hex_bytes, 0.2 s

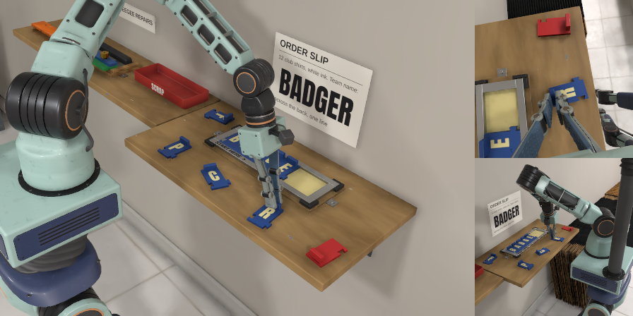R 121 722 909, 22 96 -19, -63 -1 -78, 9. Base. Camera 752, 3 56 83, 100 -6 0

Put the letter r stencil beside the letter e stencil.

83E7F37377F580B80BFFF800800800
